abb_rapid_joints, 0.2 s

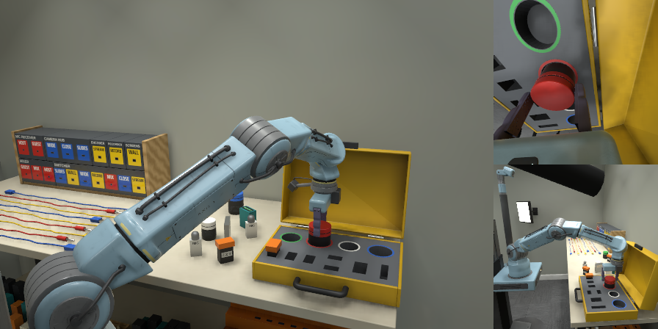R joints 37 59 31 57 -52 84 57, 673 -269 95, -1 0 -100, 100 0 -1, 66. Torso joints 490. Base. Camera -336 -465 544, 89 37 -27, 38 -93 -2
MoveAbsJ [36.8,58.8,31.4,57.4,-52.4,83.9,57.0], vmax, fine, tool0;
g_MoveTo 66.4;
Set_torso [490.1];
Set_base [0.0,0.0,0.0];

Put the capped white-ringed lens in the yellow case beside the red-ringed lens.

MoveAbsJ [35.6,56.3,31.1,58.2,-51.7,85.5,58.3], vmax, fine, tool0;
